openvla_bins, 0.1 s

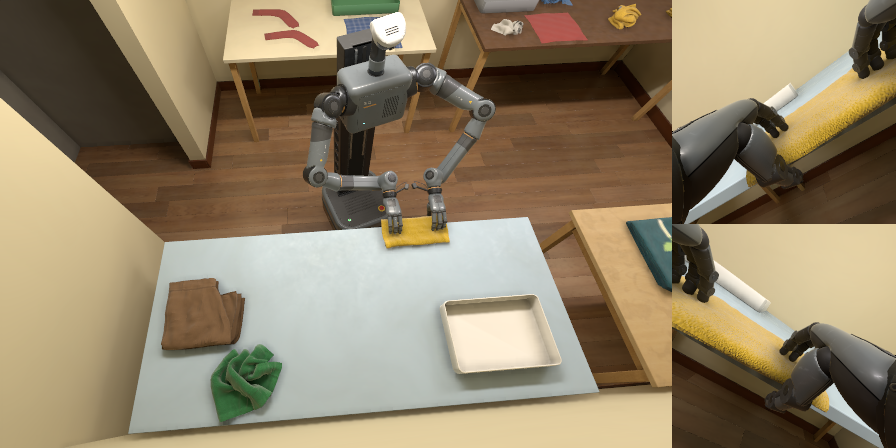R 279 12 1493, 9 86 50, 4 50 -87, 64, tips 17 7 124, 27 87 125, 6 88 124, -16 87 121. L 450 -3 1499, 2 87 50, -10 -50 86, 64, tips 17 -7 124, 27 -87 125, 6 -87 125, -16 -87 121. Base. Camera 1329, 0 -47 -88

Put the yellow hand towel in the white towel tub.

128 127 129 128 128 128 170 128 128 128 128 128 128 128 128 128 128 128 128 128 127 129 128 128 128 168 128 128 128 128 128 128 128 128 128 128 128 128 128 128 128
